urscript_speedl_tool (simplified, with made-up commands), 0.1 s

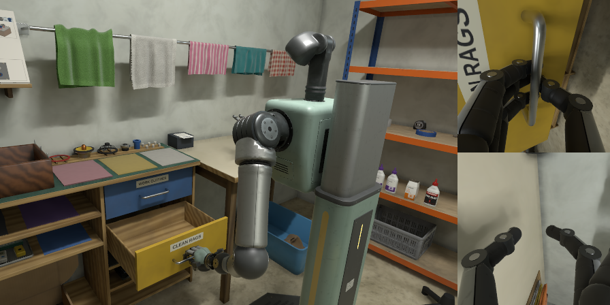R 81 397 1671, -60 36 72, -23 -93 28, 31, tips 0 -25 145, 23 102 129, 0 24 147, -23 103 129. L -121 820 1125, -61 41 68, 26 91 -31, 0, tips 0 7 143, 23 2 143, 0 -10 149, -23 2 143. Base. Camera 1286, 2 29 96, 100 -6 0

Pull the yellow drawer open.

right: speedl(in_tool([0.000, 0.000, 0.000, 0.00, 0.00, 0.00]), a=5)
right: rq_move(192)
right: set_thumb([0.000, 0.000, 0.000])
right: set_index([0.000, 0.000, 0.000])
right: set_middle([0.000, 0.000, 0.000])
right: set_ring([0.000, 0.000, 0.000])
left: speedl(in_tool([0.000, 0.000, 0.000, 0.00, 0.00, 0.00]), a=5)
left: rq_move(247)
left: set_thumb([0.000, 0.013, 0.001])
left: set_index([0.000, -0.021, 0.000])
left: set_middle([0.000, -0.020, 0.001])
left: set_ring([0.000, -0.021, 0.000])
set_base([0.000, 0.000, 0.00])
